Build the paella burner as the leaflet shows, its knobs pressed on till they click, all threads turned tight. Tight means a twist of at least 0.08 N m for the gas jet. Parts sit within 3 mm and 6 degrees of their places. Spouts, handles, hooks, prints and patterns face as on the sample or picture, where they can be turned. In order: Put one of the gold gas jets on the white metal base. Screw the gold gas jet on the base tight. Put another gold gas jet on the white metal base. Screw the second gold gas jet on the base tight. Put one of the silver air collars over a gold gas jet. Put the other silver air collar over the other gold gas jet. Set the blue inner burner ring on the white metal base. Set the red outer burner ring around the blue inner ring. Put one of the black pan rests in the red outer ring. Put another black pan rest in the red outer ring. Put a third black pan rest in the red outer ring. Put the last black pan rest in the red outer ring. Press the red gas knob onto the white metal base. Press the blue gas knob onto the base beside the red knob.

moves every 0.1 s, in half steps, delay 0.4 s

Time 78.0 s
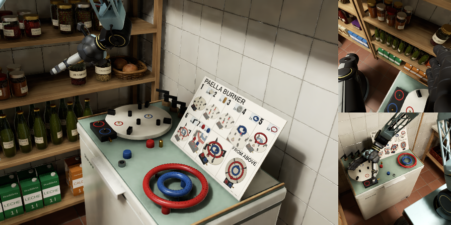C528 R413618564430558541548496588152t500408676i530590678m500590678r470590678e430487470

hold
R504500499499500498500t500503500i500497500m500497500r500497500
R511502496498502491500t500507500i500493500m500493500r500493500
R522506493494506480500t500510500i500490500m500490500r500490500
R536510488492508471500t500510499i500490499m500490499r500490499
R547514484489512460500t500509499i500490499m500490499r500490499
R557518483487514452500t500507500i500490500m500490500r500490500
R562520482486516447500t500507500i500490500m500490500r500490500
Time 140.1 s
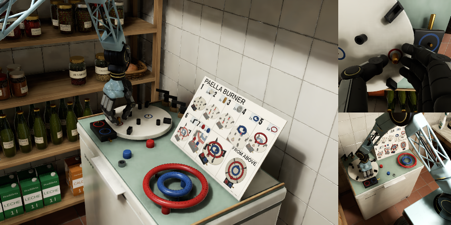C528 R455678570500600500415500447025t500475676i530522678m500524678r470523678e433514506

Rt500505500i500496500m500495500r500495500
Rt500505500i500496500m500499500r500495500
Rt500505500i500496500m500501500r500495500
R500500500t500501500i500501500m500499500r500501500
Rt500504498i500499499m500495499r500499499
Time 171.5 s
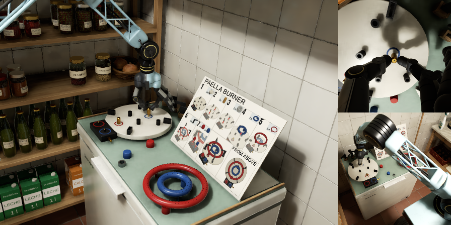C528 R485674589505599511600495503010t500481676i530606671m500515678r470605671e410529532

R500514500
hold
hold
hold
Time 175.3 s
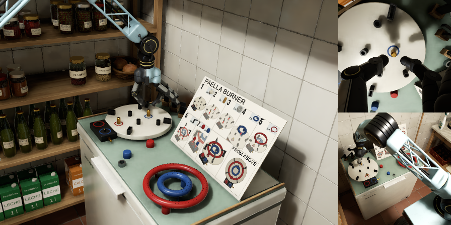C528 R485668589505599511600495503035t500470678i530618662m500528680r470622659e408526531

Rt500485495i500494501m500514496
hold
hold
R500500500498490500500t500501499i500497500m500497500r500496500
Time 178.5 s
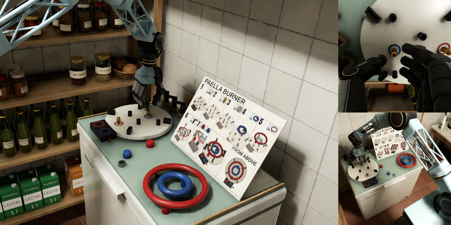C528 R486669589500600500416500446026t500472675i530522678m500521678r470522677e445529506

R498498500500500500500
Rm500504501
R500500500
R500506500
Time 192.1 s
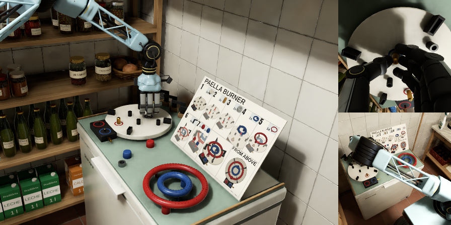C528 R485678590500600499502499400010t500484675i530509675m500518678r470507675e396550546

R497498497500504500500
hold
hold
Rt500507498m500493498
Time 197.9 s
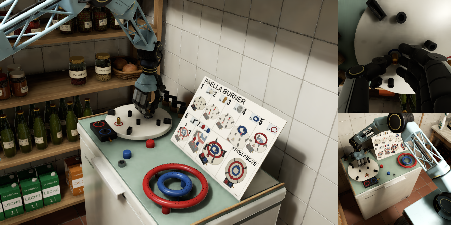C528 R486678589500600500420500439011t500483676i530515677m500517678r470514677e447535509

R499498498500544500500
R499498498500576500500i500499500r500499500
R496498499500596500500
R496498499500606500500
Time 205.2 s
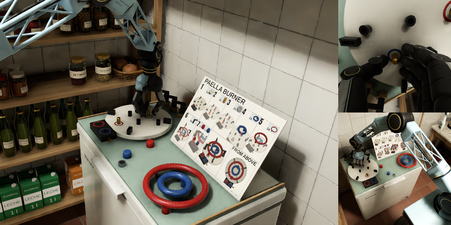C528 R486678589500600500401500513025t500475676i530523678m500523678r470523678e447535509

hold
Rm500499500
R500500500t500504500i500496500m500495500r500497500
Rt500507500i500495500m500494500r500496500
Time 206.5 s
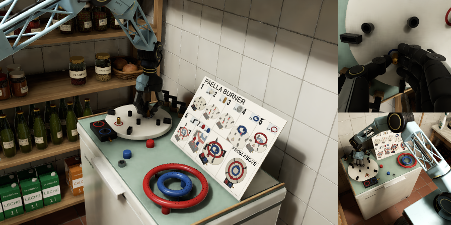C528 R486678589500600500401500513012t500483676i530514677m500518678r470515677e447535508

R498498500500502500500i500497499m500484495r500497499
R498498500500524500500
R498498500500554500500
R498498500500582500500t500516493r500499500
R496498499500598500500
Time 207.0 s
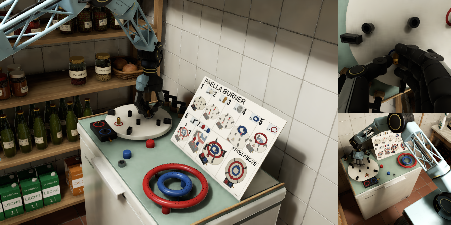C528 R486678589500600500401499514010t500484675i530507675m500518679r470508674e447535508

R496498499500606500500
R498498500500606500500
R498498501500606498500t500514494
R498498501500608498500r500501501
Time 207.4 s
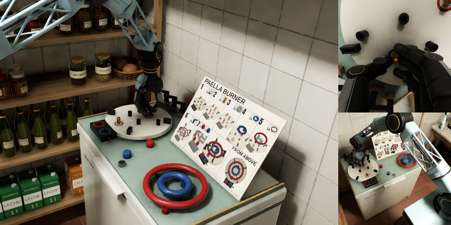C528 R486678589499600500414499551010t500484675i530506674m500518679r470508674e443534512

R498498501500608500500i500501501m500485495
R498498501500608500500t500513495
R498498501500606500500t500512495i500501501m500486495r500501500
R498498501500606500500t500511495
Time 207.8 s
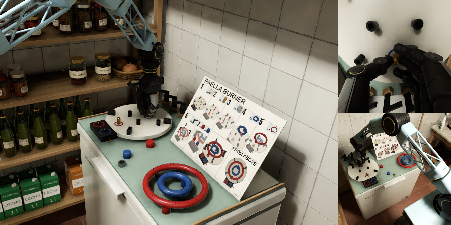C528 R486678589500600501480499598010t500484675i530506674m500518679r470507675e435532518

R500498502500608500500t500510496i500501501m500487496r500502501
R500498502500608500500e452508536
R500498502500608500500t500509496i500501500m500488496
R500498502500608500500i500501500
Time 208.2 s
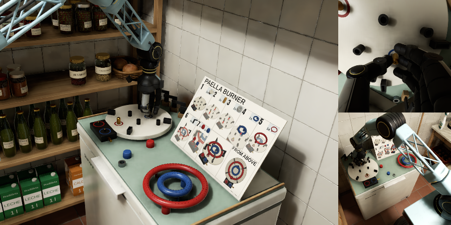C528 R485678589500600501543499590010t500484675i530507675m500518679r470508675e428532523

R500500502500608500500t500508497i500502500r500501500
R499500504500606500500t500508497m500489496
R500500502500604500500
R501500504500604498500t500509496
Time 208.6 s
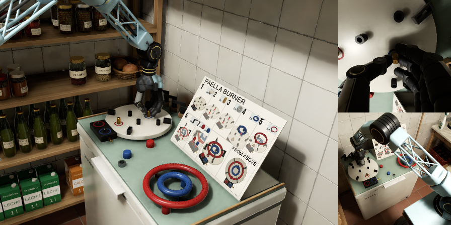C528 R485678589500600500593500537010t500484675i530508676m500518679r470510676e420534530

R500500502500604500500t500510496i500499500m500488496
R500500500500602500500t500511496r500499500
R502500500500602500500i500498500m500486495e463526526
R502498500500600500500
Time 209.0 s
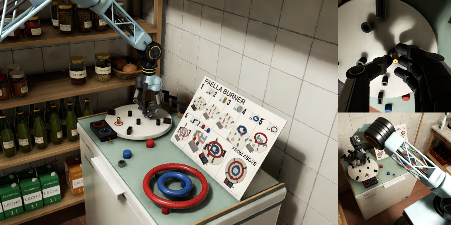C528 R485678589500600500590500457010t500484676i530510676m500517679r470511676e412537535

R502500500500598500500
R504500499500598500500t500507497i500501500m500488496r500501500
R504500499500598500500t500506497m500489496e465532525
R502500499500594500500t500505498i500502500m500490496r500502500
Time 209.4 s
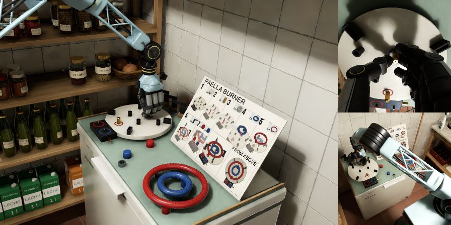C528 R485678589500600500541500409010t500485675i530509676m500518680r470510676e405541540

R504500499500584498500i500502501m500489496r500502501
R507500497500554498500t500507497i500501500r500500501
R507500496500524500500t500509497i500499500m500488496r500499500
R505500495
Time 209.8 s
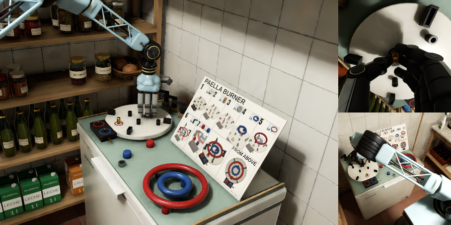C528 R484678590499600500476500403009t500484675i530509676m500517679r470511676e399547544

Rt500508497
Rt500507497m500489496
Rt500504498m500494498
Rt500501500m500499500
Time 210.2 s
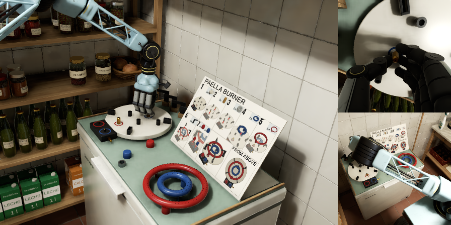C528 R485678590499600500453500412009t500485675i530510676m500517679r470511676e397548545

Rt500499500i500501500m500501500r500501500
Ri500502500
Rm500501499r500502500
Rt500499499i500502500r500502500
Rt500496499i500505500m500504499r500505500
Rt500491500i500510501m500506500r500510501
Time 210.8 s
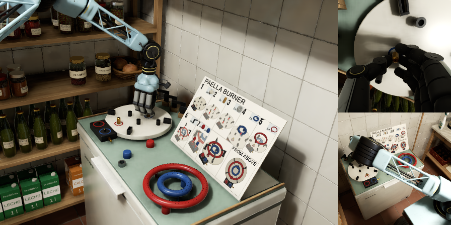C528 R485678590500600500453500412012t500483676i530509676m500519680r470511676e398548545

Rt500489500i500511502m500506500r500510502
Rt500494500i500509501m500503499
Rt500498500i500505501r500504501
hold
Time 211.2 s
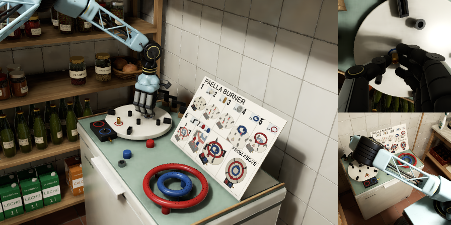C528 R485678589500600500453500412017t500480675i530513676m500521679r470515676e398548545

hold
Ri500501500
hold
hold
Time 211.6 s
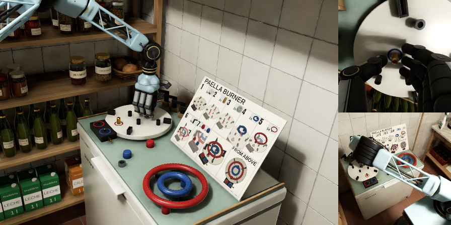C528 R485678589500600500453500412029t500473676i530524678m500525678r470524678e398548545

R500490500
R500482500
R500470500e488488499
R500466498e490486498
R500468500
R500476498
R500488498
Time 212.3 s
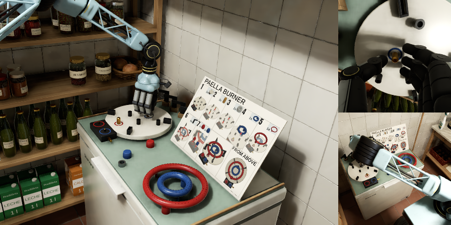C528 R485676590500600500453500412029t500473676i530524678m500525678r470524678e397547545

hold
hold
Ri500501500m500500501r500501500
Rt500491504i500514503m500509504r500515503
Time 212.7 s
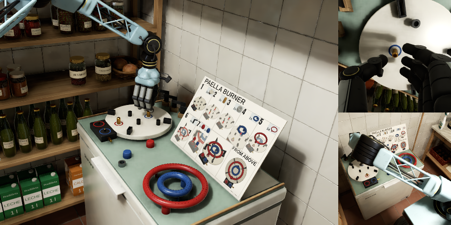C528 R485671589500600500453500412029t500473676i530525678m500525678r470524678e396544544

Rt500469507i500546504m500530506r500547504
Rt500449504i500575493m500551503r500575493
Rt500445497i500579478m500553497r500579478
Rt500462494i500554475m500536494r500554475
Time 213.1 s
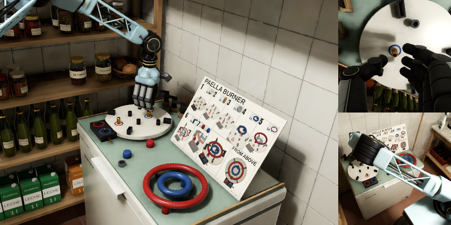C528 R485670589500600500453500412033t500471676i530528679m500527679r470528679e396544544

Rt500479494i500526483
Ri500510492m500506497r500510492
hold
R500498500t500499499m500499500
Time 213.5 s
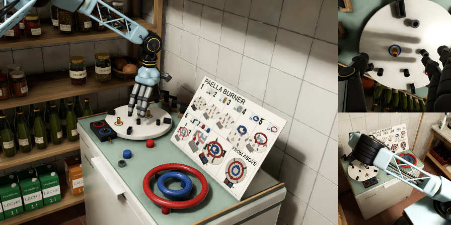C528 R485670589500600500453500412145t500416680i530614665m500585681r470615665e396544544

R500488500500498500500t500504499i500501499m500495500
R502472499498496500500t500507499m500492500
R505446497499492498500t500509499m500490499
R509424498499488498500t500510499m500490499
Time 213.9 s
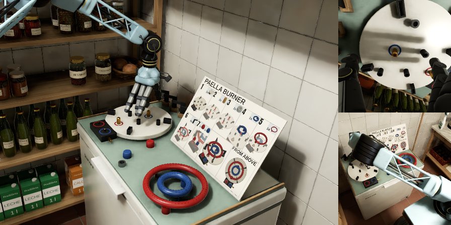C528 R485670589500600500453500412152t500409677i530624657m500590678r470625657e396544544

R511404498500486500500t500509500m500490500
R513392497498484500500t500508500m500490500
R513386497498482500500t500506500m500490500e491450477
R513388497498480500500t500506500m500489500
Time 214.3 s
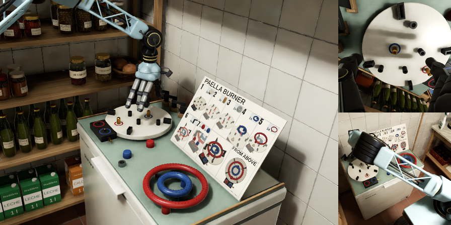C528 R486661589501600499458500409135t500419676i530625657m500578678r470625657e395539542

R521404497496470499500t500507500m500489500
R533426491495456497500t500508499m500489500
R545454490493436496500t500508499m500489500
R554474490490420498500t500508500m500489500
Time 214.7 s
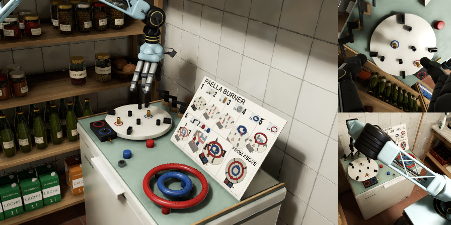C528 R489639589501600499470499405114t500428676i530625657m500565678r470625657e393528538

R565490486488410497500t500508500m500488495
R569500485486404499500t500509500m500488490
R569500485486402499500t500510500m500489486e552518490
R567500487484402500500t500509500m500491487e550520489
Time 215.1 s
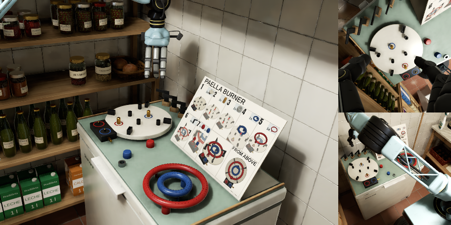C528 R497628587505600495510495401092t500436676i530625657m500551678r470625657e399524533

R567500487484404500500t500509498m500491492e550518487
R567500487481404502500t500510492m500497496
R567500485481404504500t500511487m500497499
R565502486478406505500t500511484m500497500
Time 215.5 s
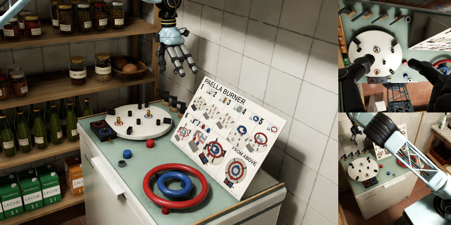C528 R512628584511599489576485436063t500448676i530625657m500534662r470625657e410527531

R563504486478410505500t500510489
R561512486478414505500t500508496m500499500
R554530490482428506500t500500504i500497502m500493498r500499501
R543552492484442507500t500494504i500500501m500499500r500500499
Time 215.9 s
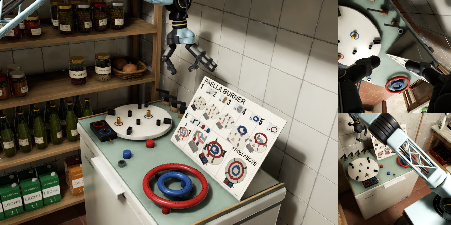C528 R524628582516598485598483491046t500461664i530625657m500530660r470625657e422532527

R528580494489460504500t500498499
R517600496494474501500t500503497i500502499m500503501r500501499
R511612498496484501500
R509616498498488501500
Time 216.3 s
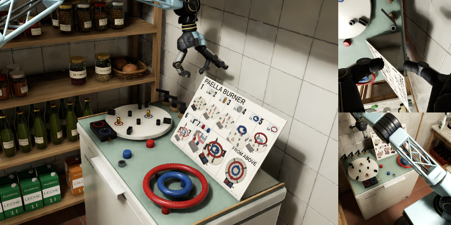C528 R536635579520596481588491546039t500463661i530624658m500526659r470623659e431539525

R511616498498488501500t500503499e513568513
R509614496498488500500r500503497
R507604497498488500500r500503497
R508592500498490500500
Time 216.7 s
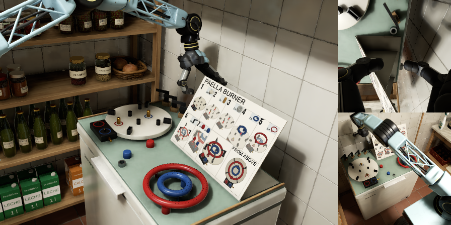C528 R538655579521596481583493556038t500467658i530625657m500528660r470622659e436551527

R506566499498492500500
R502544499
R500518500500496500500
R500506498
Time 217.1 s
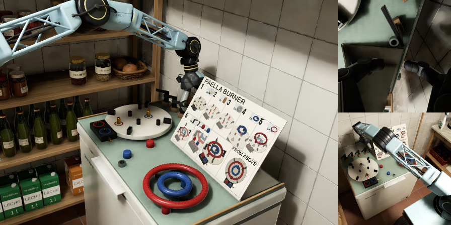C528 R540676578522596480578495562036t500469658i530625657m500528660r470622659e439565529

hold
hold
hold
R500502502
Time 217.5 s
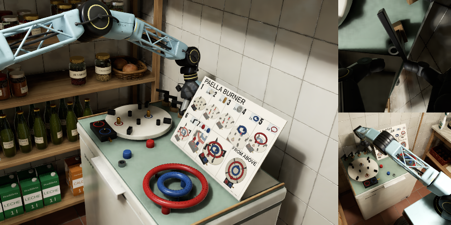C528 R540682578522595480576495565036t500469658i530625657m500528660r470622659e440569529

R500506502
R500516502
R500524502
R498534500
R500536500
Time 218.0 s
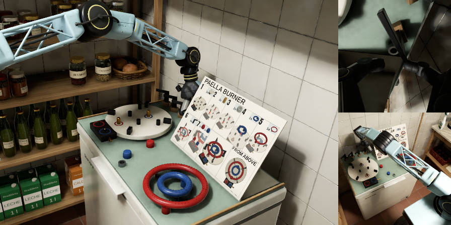C528 R540682579522595480576495564036t500469658i530625657m500528660r470622659e440570529

R500532500
R500526500
R500518500
R500508500
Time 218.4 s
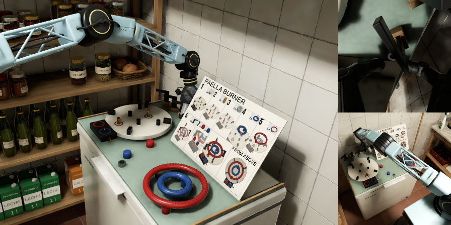C528 R540688579522595480576496564036t500469658i530625657m500528660r470622659e440574529

hold
hold
R500500500
hold
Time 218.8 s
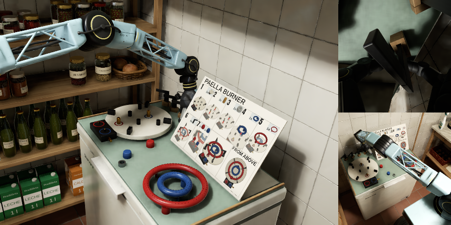C528 R540692579522595480576495564036t500469658i530625657m500528660r470622659e441577529

hold
Rt500503500m500496500r500503497
Rt500505500m500495500
Rm500495500
Rt500504500m500495500r500503497
Rt500503500m500495500
Rt500503500
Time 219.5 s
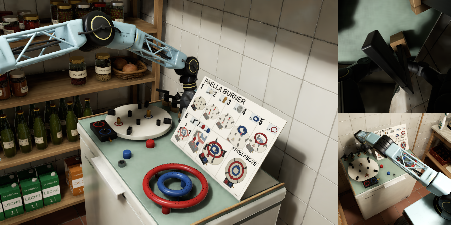C528 R540692579522595480576495564033t500470658i530625657m500527660r470622660e441577529

Rt500499499m500499499
Rt500500499i500497503m500498498r500501499
Rt500502499i500495505m500496498r500499501
Ri500494505r500498502
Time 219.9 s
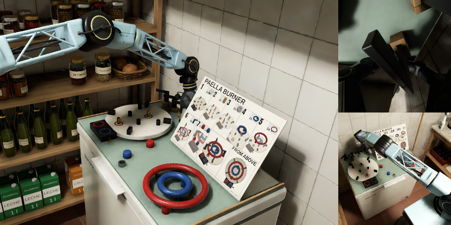C528 R540692579522595480576495564024t500474658i530625657m500521661r470621660e441577529

Ri500495504r500498501
Rr500498501
Ri500501499r500498501
Ri500502498r500495504
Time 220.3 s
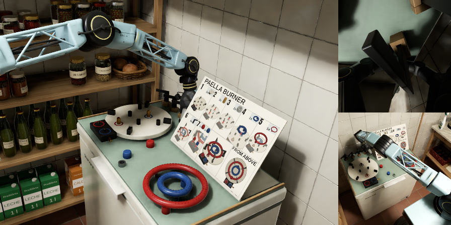C528 R540692579522595480576495564023t500474658i530618663m500521660r470619662e441577529

hold
R500498500r500495503
R500492500r500499501
R500484500r500499500
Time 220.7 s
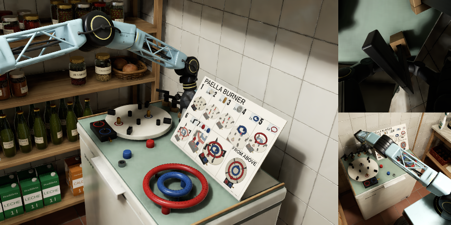C528 R540692579522595480576495564023t500474658i530613667m500521660r470614665e441577529

R500470500
R500458500
R500444500
R499436498500500502500
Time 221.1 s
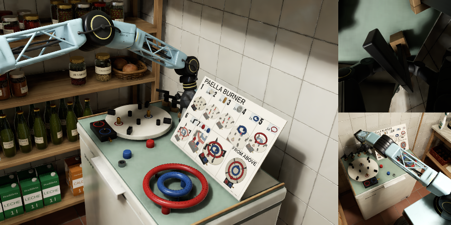C528 R540691579522595480576495564023t500474658i530611668m500521660r470612667e441576529

R496424501
R487422501
R468428507500502500500
R446440510500504500500
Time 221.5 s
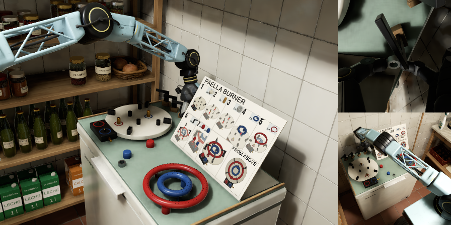C528 R540681579522596481576495565023t500474658i530611668m500521660r470611667e440568529

R420462516500506500500
R401482518498506500500e423442529
R388496521498506500500e416450534
R384498522498506500500e419456530
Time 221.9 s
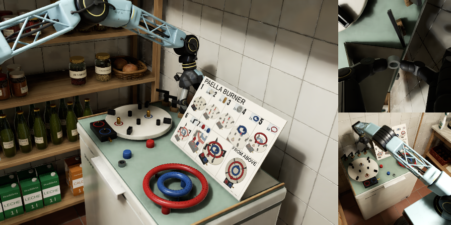C528 R534667580522596481577495564023t500474658i530611668m500521660r470611667e434555530

R384498522500508502500e420460524
R386502521500508502500e423466521
R395510520500506502500
R408522517498504500500
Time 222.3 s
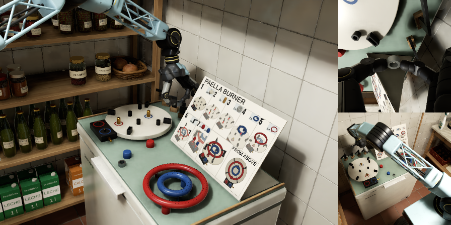C528 R513665584522595480579495561023t500474658i530611668m500521660r470611667e418543535

R433538513500504500500
R456546510
R479544503500502502500
R494534501
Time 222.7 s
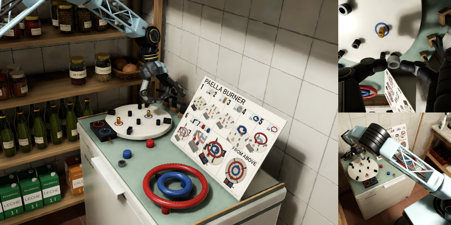C528 R492667588521595479582495557023t500474658i530611668m500521660r470611667e404538539

R500518500
R502506500
hold
hold
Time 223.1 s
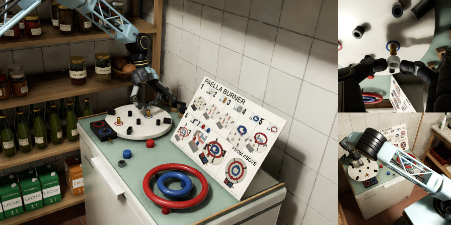C528 R486676589520595478583495556023t500474658i530611668m500521660r470611667e401542542

R500500500
R498502500
R498506500
R500510500
R500514498
R500516498
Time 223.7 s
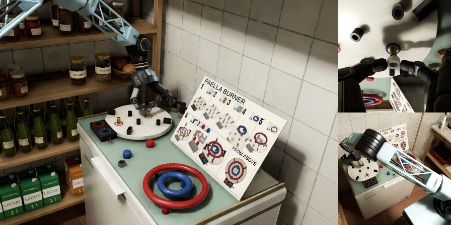C528 R486676589520596478583495556023t500474658i530611668m500521660r470611667e402543542

R500522498
R500524500
R500526500
R500522500
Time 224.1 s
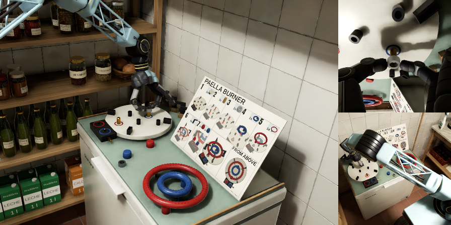C528 R486678589520596478583495556023t500474658i530611668m500521660r470611667e402544542

R500516498
R500510498
hold
hold
